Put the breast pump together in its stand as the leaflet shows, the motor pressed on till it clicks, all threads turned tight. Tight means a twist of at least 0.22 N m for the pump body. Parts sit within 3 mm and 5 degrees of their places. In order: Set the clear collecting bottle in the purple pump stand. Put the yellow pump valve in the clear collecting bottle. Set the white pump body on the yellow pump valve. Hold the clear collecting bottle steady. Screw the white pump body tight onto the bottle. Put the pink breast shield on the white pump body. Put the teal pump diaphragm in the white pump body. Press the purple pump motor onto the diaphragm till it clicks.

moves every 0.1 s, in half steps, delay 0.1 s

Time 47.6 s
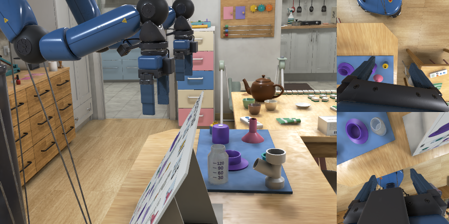C514 R490557481500600500470500405094e414517497 L510557586500600500530500595094e436522602

hold
B502499501
B506497503
B513495506
B519493509
B524491512
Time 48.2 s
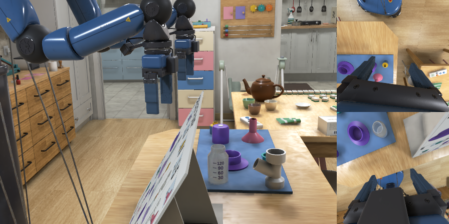C514 R493557481500600500471500404094e417517496 L512557586500600500529500596094e438522601

R506504497 B528489513
B531488514
B531488515
L498498500 B530488515
B527489514
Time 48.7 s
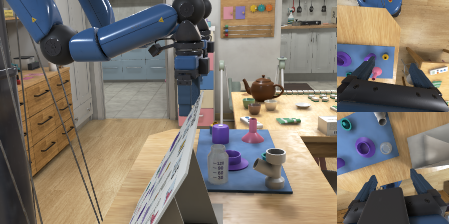C514 R512557476500600500476500403094e433517488 L526557582500600500524500597094e449522594

B524491512
B520493510
B515494507
B508497504
hold
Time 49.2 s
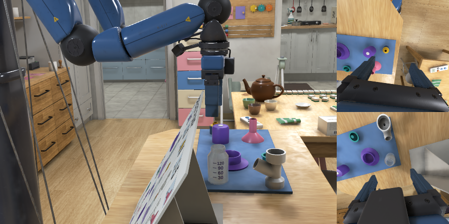C514 R525558475500600500480500402094e447517483 L534557581500600500520500598094e458522589

hold
hold
hold
hold
hold
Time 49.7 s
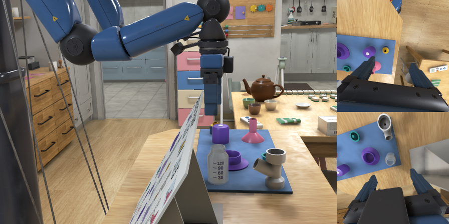C514 R524557475500600500480500402094e447517483 L533557582500600500520500598094e458522589

R498484500498496490480 L502490492498502492460
R492464504498494476500 L500476486496504482460
R484448506498492468500 L496466482494506474460
R482438506495490462500 L494460480492508470500
R484434506493488460500 L496458478492508468500
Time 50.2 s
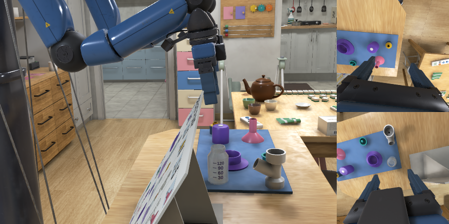C514 R523549476518598499485501401074e440521484 L534552578514599496523500597088e453524589

R486438506495488462500 L500460476492508470460
R490448506496490468500 L502466478494508474467
R494458504496492474500 L502474484496506480500
R498474502498496482500 L500484492496502488500
R498488500500498490500 L500492496498502494500
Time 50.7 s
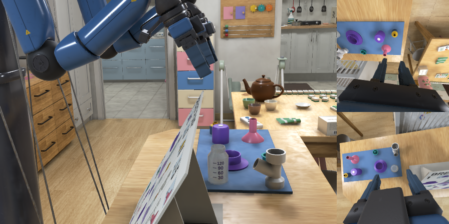C514 R520534477548588497495500400074e426526485 L534543573537592489530500595034e443527590

hold
hold
R500500500
hold
hold
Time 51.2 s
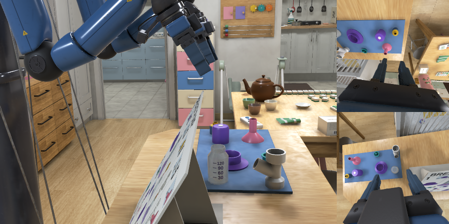C514 R520533477550587498495500400074e424526485 L534542572538592488531500595034e442527590

hold
R498498502
L498498502
hold
L498500500
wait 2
R498502500 L500502500
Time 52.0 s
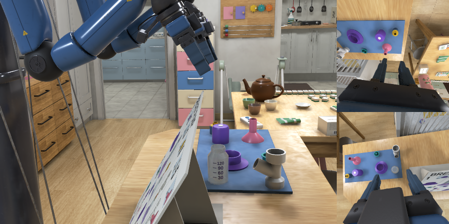C514 R519533477550587498495500400074e424526485 L533542573538592488530500595034e442527590

R498510500e500510500 L500510500e498512500
R500522500e502524500 L500522500e498524500
R500534500e502536500 L500534500e498536500
R502542500e500540500 L500542500e496542500
R500552500e494542500 L500550500e494542502
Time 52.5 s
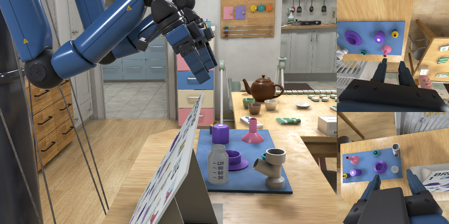C514 R519539477550587498495500400074e423531485 L533548573538592488530500595034e442531590

R500546500e496540500 L500546500e494540500
R498540500e500540500 L500540500e498540500
R498538500e502540500 L500538500e498542500
R500540500e500542500 L500538500e498542500
R500540500e500540500 L500540500e498542500
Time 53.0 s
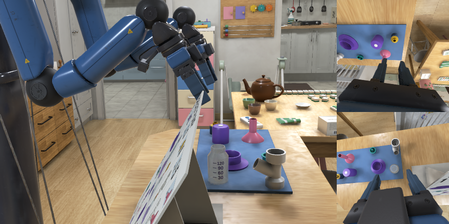C514 R519551477550587498495500400074e422542485 L533560573538592488530500595034e441543590

R500538500e502540500 L500538500e500540500
R500538500e502540500 L500538500e500540500
R500540500e502540500 L500538500e498540500
R500540500e500540500 L500538500e498540500
R500538500e500540500 L500538500e498540500
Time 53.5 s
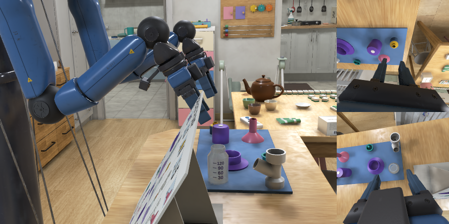C514 R519563477550587498495500400074e423553485 L533572573538592488530500595034e441554590

R500538500e500540500 L500538500e498540500
R498538500e502540500 L500538500e498540500
R498538500e500540500 L500538500e498540500
R500538500e502540500 L500538500e498540500
R500532500e506540500 L500532500e502540500
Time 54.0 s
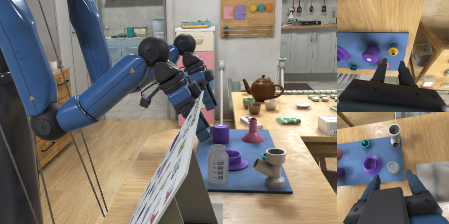C514 R519574477550587498495500400074e422564485 L533583573538592488530500595034e441565590

R500520500e508532500 L500520500e504534500
R500508500e506516500 L500508500e502516500
hold
hold
hold
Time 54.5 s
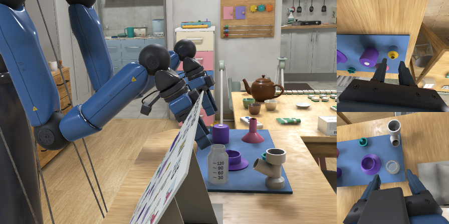C514 R519578477550587498495500400074e424571485 L534586573538592488530500595034e442571590

hold
R506514500
R514530500
R524546500
R532556500
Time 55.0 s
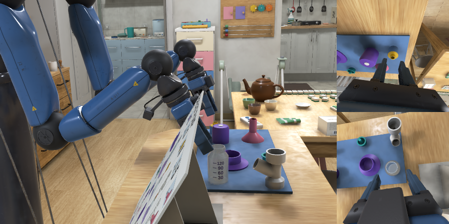C514 R521581477550587498495500400074e423571485 L533586573538592488530500595034e442571590

R530552500
R524542500500500500493
R516528500
R508516500
R504506500
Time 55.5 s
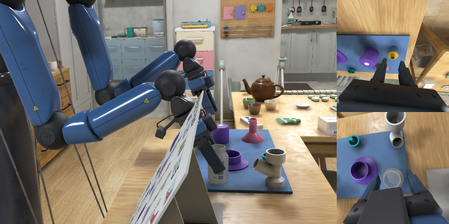C514 R528594477550587498495500400074e424570485 L534586573538592488530500595034e442571590

hold
R500498500500500500493
hold
R500500500500500500493
hold
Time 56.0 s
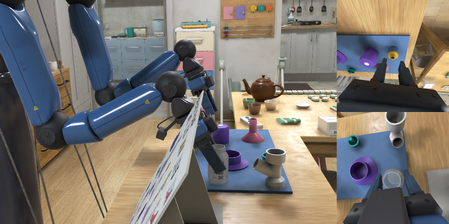C514 R528594477550587498495500400054e424570485 L534586573538592488530500595034e442571590

R500500500500500500493
hold
R498502500500500500493
R500498502500498500500
R504482512500492500493
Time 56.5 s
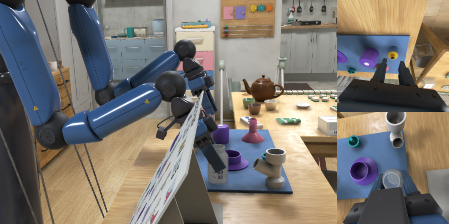C514 R528594477550587498496500400050e424570485 L533586573538592488530500595034e442571590

R510462524500486500500
R517454538500478500500
R521456550500472500500
R523462558500468500500
R525472562500466500500
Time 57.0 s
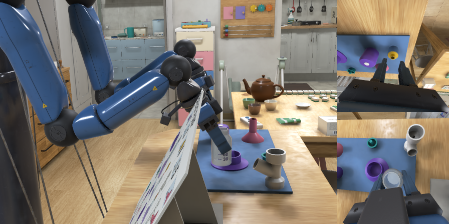C514 R532584487550587507515500401049e431569486 L533586573538592488530500595034e442571590

R523482562500466500500
R521490558500468500500
R519498550502474500500
R515502540502480500500
R508502524500486500500
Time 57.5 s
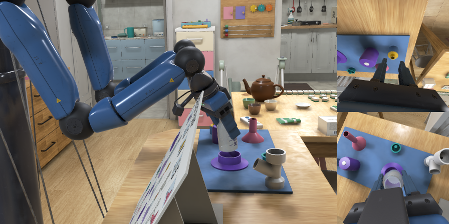C514 R538581502545587521542500409049e439565488 L534586573538592488530500595034e442571590

R504502510
hold
hold
R500498500
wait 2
R500504500498500504500
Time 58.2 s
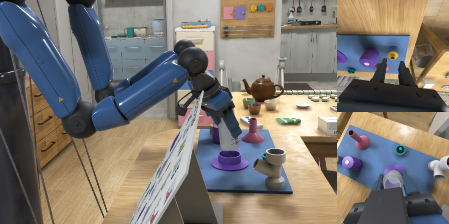C514 R539581504544587523546500411049e441565489 L534586573538592488530500595034e442571590

R502508500496500510500
R504516502494500512500
R502522502494500510500 L500502500
R500528502496498506500 L506512498
R500530500 L510524496
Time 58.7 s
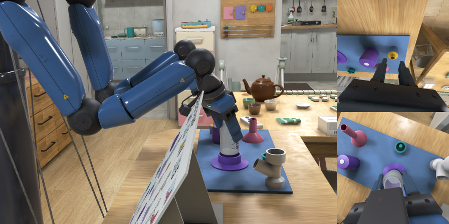C514 R540585505537591519546500411049e444563489 L534587573538592488530500595034e442571590

R500530498500500500500 L514534494
R500524498500502500525 L516538494500500498493
R500516500 L512528496
R500508502 L506514498
L502504498500500500493
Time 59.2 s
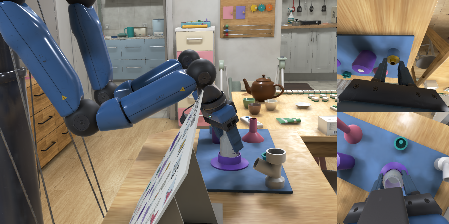C514 R540592505537591519546500411049e443564489 L537595571539591488530500595027e441571590

L500502500500500500493
L500502500500500500493
L500504502500500500493
hold
R500500500 L500502500500498500494
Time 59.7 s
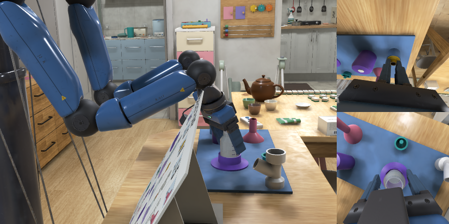C514 R540592505537591519546500411074e443564489 L537595571539591488531500595016e441571590

hold
L500504500500500502494
hold
hold
R488464490498494504500 L498480496502502500500
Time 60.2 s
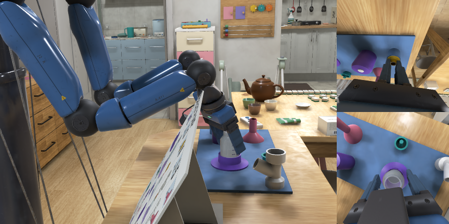C514 R540592505537591519546500411074e443564489 L537595571539591488530500595015e442571590

R480428478496490508493 L498456490502504500500
R492414464490486510500 L500440472502506500500
R507422450486480514500 L499438452502508500500
R531442440482476514500 L499442432500510500500
R553466433478476514497 L503448418500510500500
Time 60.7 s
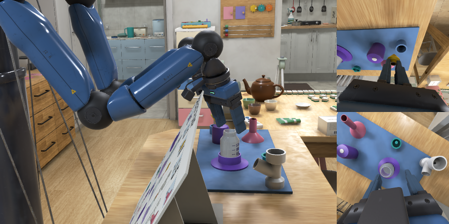C514 R538576497528595516555498417067e452559487 L537584565539591488534498594015e447570588

R563488429478474516500 L505456406500510502500
R563500429480472518500 L503462396500512502500
R557508431484472518500 L503468390498512500500
R551512435486474516500 L503472388498510500500
R539512443490478514500 L503478392498510500500
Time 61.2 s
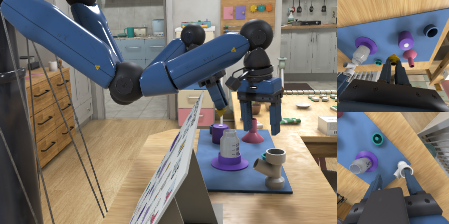C514 R555573477507600503577496436064e473540482 L538572536536592484544498590015e458565576

R525508456496482510500 L503482396498512500500
R514504472498488506500 L503488404498510500500
R506502488 L503494412498508500500
L501500428498506500500
L501504446498506498500
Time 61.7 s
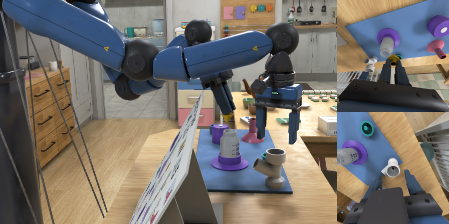C514 R560575468500600500584500446064e482526478 L539569509534592480552499586015e465558563

L502506468
L502506486498502500500
L500502496
hold
hold
hold
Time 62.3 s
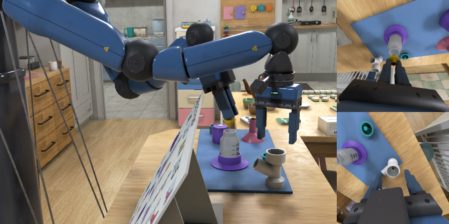C514 R560575468500600500584500446064e482526478 L539570503534591478554500584015e465556559

hold
L500506502
R500502500 L500514502
R500514500 L500520502
R500528500 L498524500
R498538500 L498524500
R498542500500498500493 L498520500500500500518
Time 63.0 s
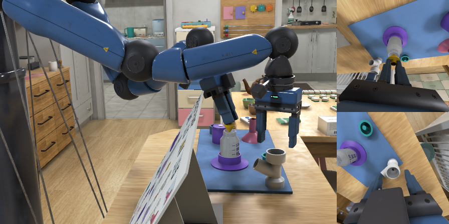C514 R560577468500600500584500446064e481527478 L539573503534591478554500584015e464557560

R500532500 L500514500
R500518500500500500500
L500502502
R500500500500500500493
R500498500500500500493
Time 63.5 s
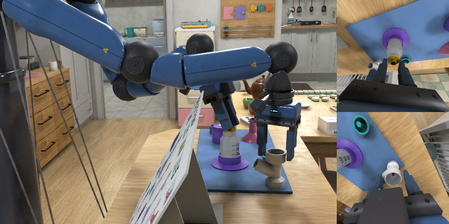C514 R560586468500600500584500446057e481527478 L539577503534591478554500584033e463558561

R500500500500500500493
R498500500500500500493
R498498500500500500493
hold
hold
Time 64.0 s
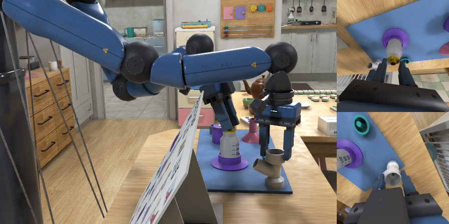C514 R560586468500600500584500446045e481527478 L539577503534591478554500584033e463558561

R500498500500500500493 L498498500
R500492500500500500504e500494500 L498492500e500494500
R500480500e500482500 L500480500e500482500
R500466500e500468500 L500466500e500468500
R500454500e500462500 L498456500e500460498
R498450500e498462500 L498452500e502458498
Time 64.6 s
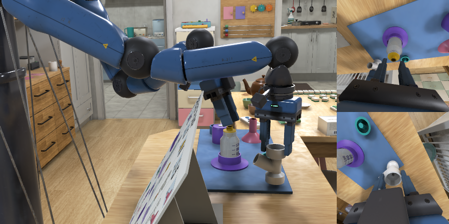C514 R561581468500600500584500446045e481524478 L539573503534591478554500584033e463554561

R498454500e498462500 L500454500e502458498
R498460500e500460500 L500458500e500460500
R500460500e500460500 L500460500e500460500
R500462500e500462500 L500462500e498462500
R500462500e500462500 L500462500e500462500
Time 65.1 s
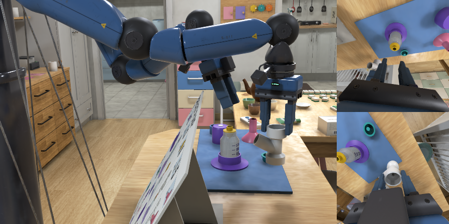C514 R560569468500600500584500446045e481513478 L539561503534591478554500584033e464543561

R498462502e500464500 L500462500e500462500
R500460502e498462500 L500460500e498462500
R500464500e500462500 L498462500e498462500
R500464500e500462500 L498464500e498462502
R498462500e498462500 L500462500e498462500
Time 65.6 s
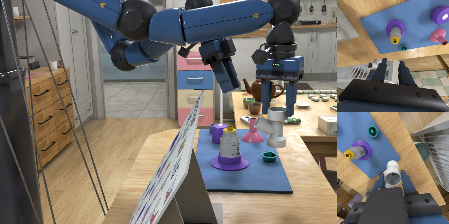C514 R560560468500600500584500446045e481502478 L539551503534591478554500584033e464532561

R500462500e498462500 L500462500e498460502
R500470500e500462500 L500472500e496464504
R498484500e500476500 L500486500e496478504
hold
R500500500
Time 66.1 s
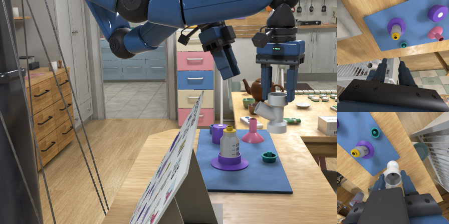C514 R560551468500600500584500446045e481492478 L539543503534591478554500584033e463523561

hold
hold
L498498502498498500540
L494506504492490508540
L490518506484480518540
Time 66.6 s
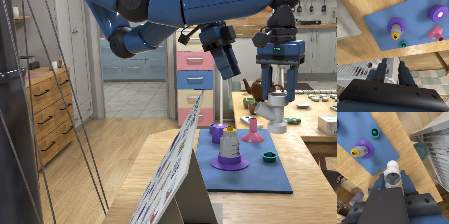C514 R560551468500600500584500446045e481493478 L539543503534591478554500584033e463523561

L488526508476470526540
L488532508468462532533
L486536510463454539500
L484540510461448545500
L482544512457446549500
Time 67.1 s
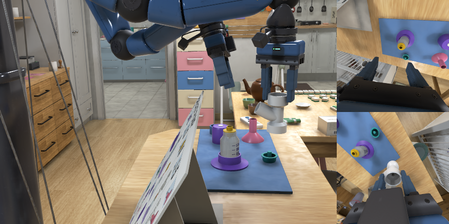C514 R560551468500600500584500446045e481493478 L536550505519591463521533592076e463526567

R498498502500498500500 L484544512453444549500
R490498516500484500500 L484544512453440551500
R480498532500468500500 L486544514453438553500
R471500546500454500500 L488544516451438553500
R463500555500444500500 L490544516451440551500
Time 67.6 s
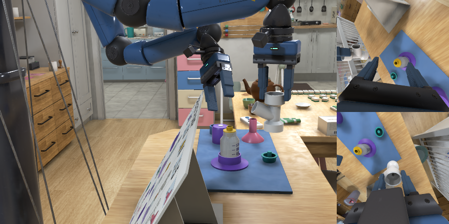C514 R558551472500600500590500457045e479496480 L532563508507574433451561562076e455532579

R459502563500436500500 L492544516451440551500
R457502567500430500500 L492542516453442549500
R457504569500430500500 L494542518457446547500
R457508567500430502500 L498540518459450543500
R461512561500434502500 L500538516463454538500
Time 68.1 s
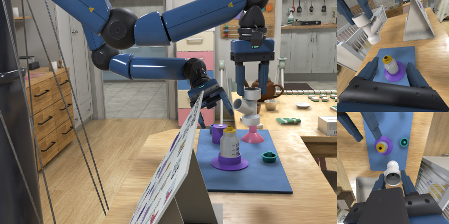C514 R548551489501600500599499517045e469510488 L530575513523544413408539496076e441536587

R465512554500440500500 L500536516466460534500
R471514546500450500500 L500530516474468528500
R478516534500462502500 L500524512480476520500
R488514520500478502500 L502516508486484512500
R496508508500490500500 L502508504
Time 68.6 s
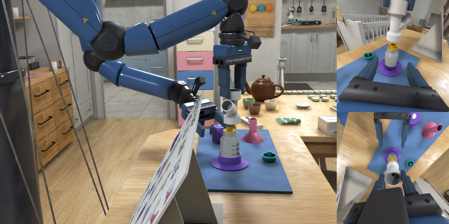C514 R539555503500600499577501564045e462516494 L530584517542529414410504457076e435538590

L502502502498498502500
R500500500
R500500500500500500500
hold
hold
L506504486
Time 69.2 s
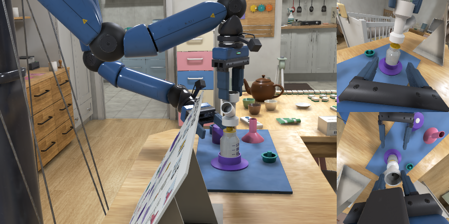C514 R538557504500600499574501567045e461517494 L531585518544528415411500454076e435538590

L514508470
L521514454
L527518444
L525516446
L521514456502500500493
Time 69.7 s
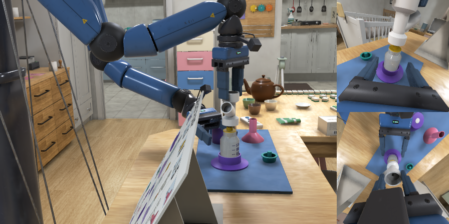C514 R538556504500600499574501567045e461517494 L535588508544527415411500454076e443536585

L514510472
L508504486500500500500
hold
hold
L498500500
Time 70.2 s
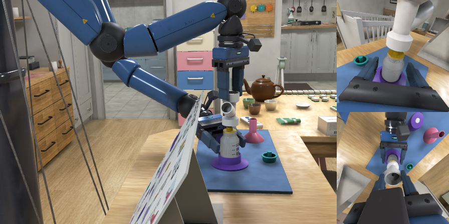C514 R538556504500600499574501567045e461517494 L539590501544528415411500454076e451533581

hold
hold
L500500500500500500493
hold
L500498500500500500493
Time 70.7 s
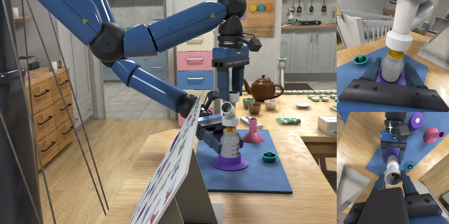C514 R538556504500600499574501567045e461517494 L539591501544528415411500454062e451533581

hold
L498500500500500500493
L498500500500500500521
hold
hold
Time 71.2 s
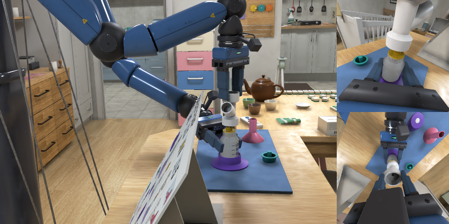C514 R538556504500600499574501567045e461517494 L539590501545528415411500454050e450534581

hold
hold
hold
hold
hold
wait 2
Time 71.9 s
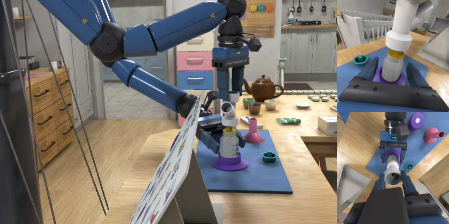C514 R538556504500600499574501567045e461517494 L539591501544528415411500454076e450534581

L498496506
L490492518
L482488534
L475482550
L471480554
L473484550
